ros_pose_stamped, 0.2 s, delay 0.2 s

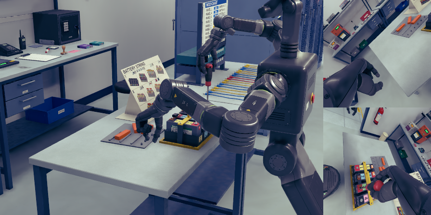R 377 -228 317, -12 -11 -99, 67 72 -16, 26, tips 17 28 126, 23 71 129, 2 69 129, -10 41 66, -22 39 60. L 365 371 201, 0 0 -100, -99 17 0, 6, tips 16 -32 124, 16 -62 126, 6 -43 74, -10 -40 66, -22 -39 59. Base. Camera -306 1658 792, 42 -85 -31, -90 -44 0
right_pose: {position: {x: 0.3770, y: -0.2280, z: 0.3173}, orientation: {x: -0.364, y: -0.928, z: 0.074, w: 0.035}}
right_gripper: {position: 0.0264}
right_thumb: {thumb_x: 0.0174, thumb_y: 0.0285, thumb_z: 0.1256}
right_index: {index_x: 0.0233, index_y: 0.0710, index_z: 0.1285}
right_middle: {middle_x: 0.0021, middle_y: 0.0687, middle_z: 0.1293}
right_ring: {ring_x: -0.0099, ring_y: 0.0406, ring_z: 0.0659}
right_little: {little_x: -0.0217, little_y: 0.0388, little_z: 0.0597}
left_pose: {position: {x: 0.3652, y: 0.3710, z: 0.2014}, orientation: {x: 0.646, y: -0.763, z: 0.000, w: 0.002}}
left_gripper: {position: 0.0060}
left_thumb: {thumb_x: 0.0155, thumb_y: -0.0319, thumb_z: 0.1240}
left_index: {index_x: 0.0159, index_y: -0.0625, index_z: 0.1257}
left_middle: {middle_x: 0.0062, middle_y: -0.0433, middle_z: 0.0739}
left_ring: {ring_x: -0.0098, ring_y: -0.0404, ring_z: 0.0656}
left_little: {little_x: -0.0216, little_y: -0.0393, little_z: 0.0595}
base: {forward: 0.0000, left: 0.0000, turn_left: 0.000}

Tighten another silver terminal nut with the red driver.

right_pose: {position: {x: 0.3773, y: -0.2251, z: 0.3173}, orientation: {x: -0.412, y: -0.908, z: 0.073, w: 0.040}}
right_gripper: {position: 0.0114}
right_thumb: {thumb_x: 0.0176, thumb_y: 0.0444, thumb_z: 0.1214}
right_index: {index_x: 0.0226, index_y: 0.0639, index_z: 0.1275}
right_middle: {middle_x: 0.0022, middle_y: 0.0612, middle_z: 0.1275}
right_ring: {ring_x: -0.0100, ring_y: 0.0408, ring_z: 0.0651}
right_little: {little_x: -0.0214, little_y: 0.0387, little_z: 0.0597}
left_pose: {position: {x: 0.3660, y: 0.3708, z: 0.2012}, orientation: {x: 0.646, y: -0.763, z: 0.001, w: 0.002}}
left_gripper: {position: 0.0062}
left_thumb: {thumb_x: 0.0154, thumb_y: -0.0317, thumb_z: 0.1240}
left_index: {index_x: 0.0158, index_y: -0.0624, index_z: 0.1257}
left_middle: {middle_x: 0.0061, middle_y: -0.0433, middle_z: 0.0740}
left_little: {little_x: -0.0211, little_y: -0.0394, little_z: 0.0588}
base: {forward: 0.0001, left: 0.0001, turn_left: 0.000}
